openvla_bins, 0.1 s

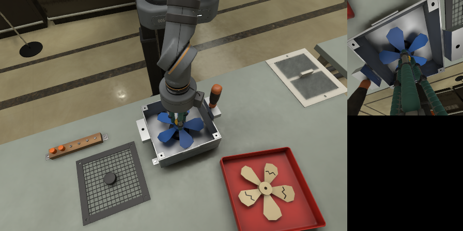R 19 21 689, 4 50 86, -77 56 -30, 28. Base. Camera 687, -4 -50 -86

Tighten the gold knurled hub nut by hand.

128 128 128 130 150 166 48 128 128 128
